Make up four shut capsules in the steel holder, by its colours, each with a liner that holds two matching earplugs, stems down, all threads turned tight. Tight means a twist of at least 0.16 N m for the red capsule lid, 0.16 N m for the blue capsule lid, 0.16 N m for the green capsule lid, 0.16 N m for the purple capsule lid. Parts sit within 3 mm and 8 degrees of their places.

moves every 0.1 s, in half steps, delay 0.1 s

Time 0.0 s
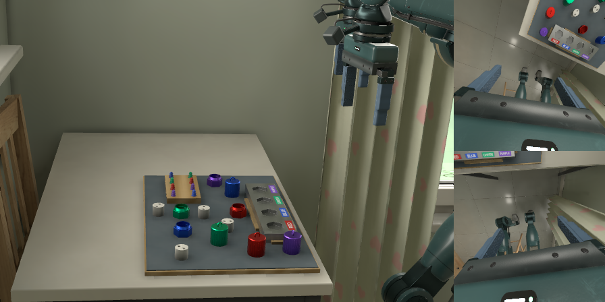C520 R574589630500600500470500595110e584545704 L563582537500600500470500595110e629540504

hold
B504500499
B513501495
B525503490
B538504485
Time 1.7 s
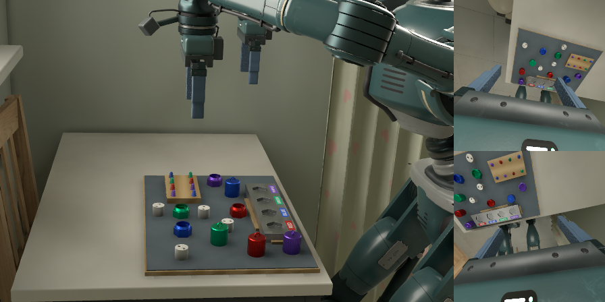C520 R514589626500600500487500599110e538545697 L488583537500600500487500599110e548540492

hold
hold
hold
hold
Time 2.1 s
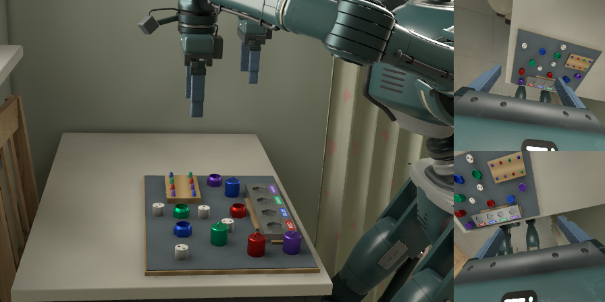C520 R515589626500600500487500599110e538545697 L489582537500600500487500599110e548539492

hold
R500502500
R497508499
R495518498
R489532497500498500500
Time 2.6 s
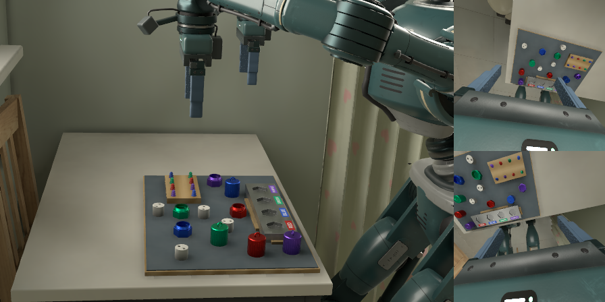C520 R514591626500600500487500599110e537546697 L489582537500600500487500599110e548540492

R485548494500498500460
R480556493500498500460
R479560491500498500460
R477560492500498500460
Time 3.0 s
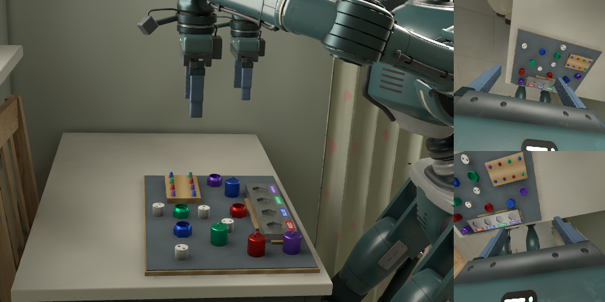C520 R511600625500600500486500599092e536549697 L489582537500600500487500599110e548540492

R477560492500498500460
R478560494500498500466
R479560491498498501500e489518488
R480560493498496501500
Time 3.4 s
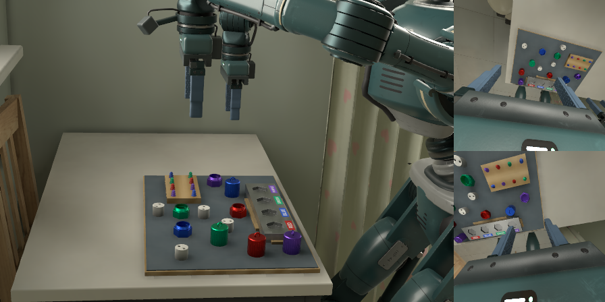C520 R506614623500600500484500599052e532556694 L489582537500600500487500599110e548540492

R478560494
R477560492500498500500
R477560492500498500500
R480560493500498500500
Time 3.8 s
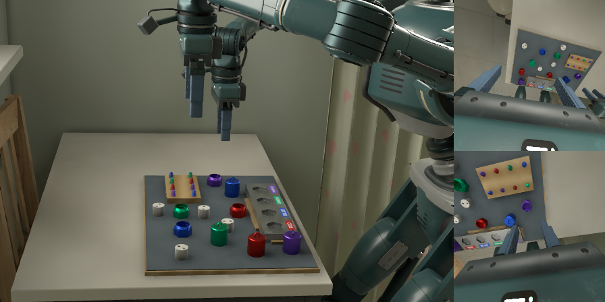C520 R502626621500600500482500598045e530560691 L489582537500600500487500599110e548540492

R480560493
R484558495501498502500
R488554495
R495540498
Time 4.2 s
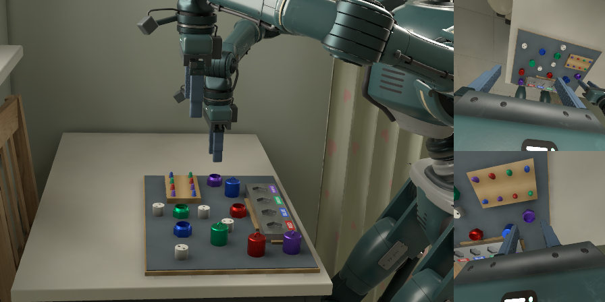C520 R498639620500600500481500598045e528567687 L489582537500600500487500599110e548540492

R497526499
R500512500
hold
hold
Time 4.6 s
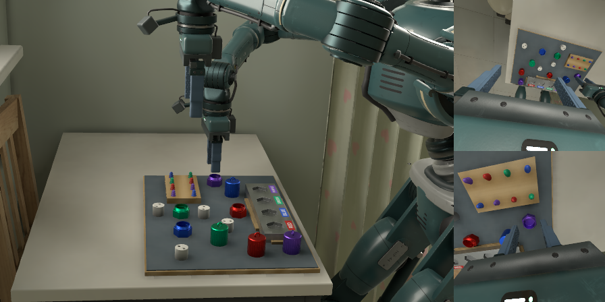C520 R498643620500600500481500598045e527568687 L489582537500600500487500599110e548540492

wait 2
R500502500
R500504500
R503514501499502498500
R504522500
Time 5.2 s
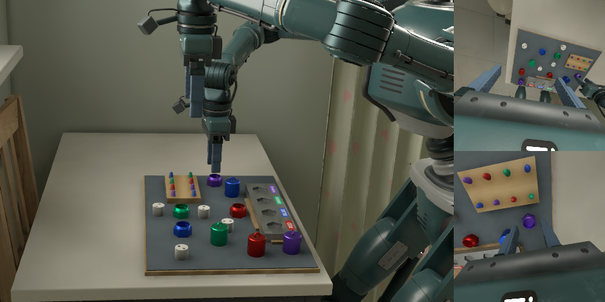C520 R498643620500600500481500598045e527569687 L489582537500600500487500599110e548540492

R504530500500502500500
R502530499
R502524499
R500516500
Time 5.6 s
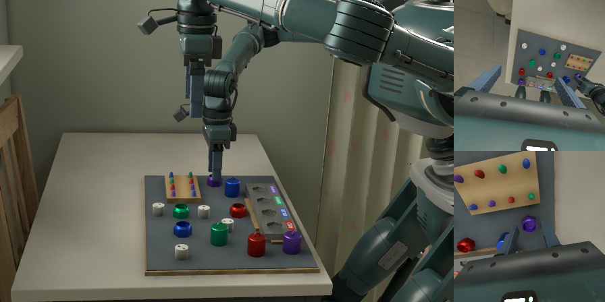C520 R498649620500600500482500598045e527571686 L489582537500600500487500599110e548540492

R500508500
hold
hold
R500500500500500500479
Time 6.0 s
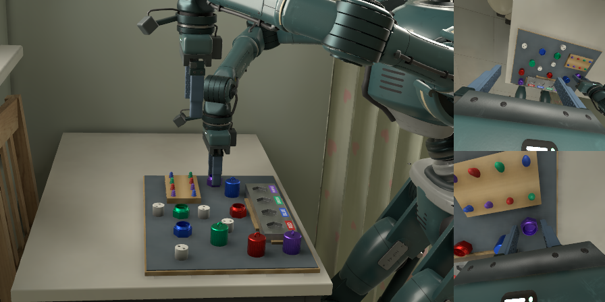C520 R499651620500600500482500598045e527572686 L489582537500600500487500599110e548540492

hold
hold
hold
hold
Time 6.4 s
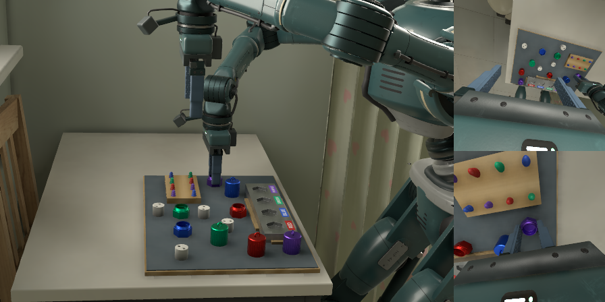C520 R499651620500600500482500598032e527572686 L489582537500600500487500599110e548540492

hold
R500484500500502500490
R502466499e500478504
R511442494500508500500e500468504
R525428487500514500500e502464508
R538434474500524500500
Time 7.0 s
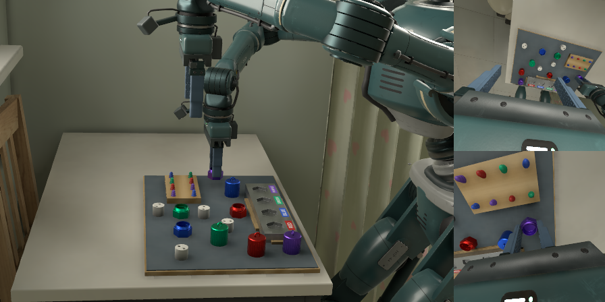C520 R500642619500600500486500599031e528567687 L489582537500600500487500599110e548539492

R551452468500532500500
R558476464502538499500
R561494462502540499500
R561508462499540498500
